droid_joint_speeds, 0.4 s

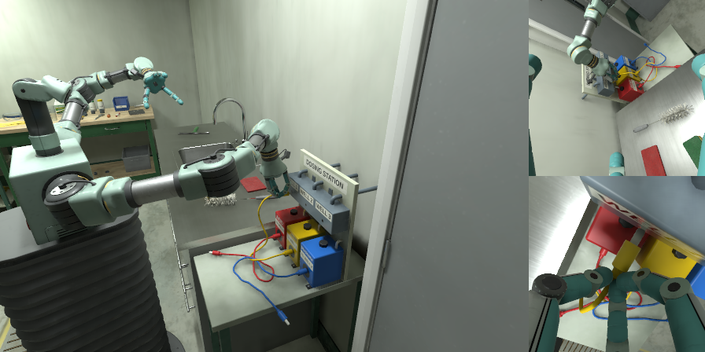R joints 102 36 -95 71 -124 105 -73, 640 -286 1078, 20 -5 -98, -27 -96 -1, 0, tips 0 -13 145, 5 5 142, -2 2 147. L joints 146 55 -127 86 -26 86 151, 443 198 1392, 2 -93 -38, -89 16 -43, 142, tips 0 82 147, 71 -41 147, -71 -41 147. Torso joints 395. Base. Camera 52 -1006 1580, 54 73 -42, 80 -60 -2

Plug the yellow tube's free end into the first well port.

[0.00, -0.03, 0.00, -0.08, 0.02, 0.01, -0.05, 0.81, 0.000, 0.009, -0.006, -0.010, -0.006, -0.013, 0.007, -0.005, -0.014, -0.01, -0.01, 0.00, -0.01, 0.00, 0.01, -0.01, 0.00, 0.000, 0.000, 0.000, 0.000, 0.000, 0.000, 0.000, 0.000, 0.000, 0.000, 0.000, 0.000, 0.000]
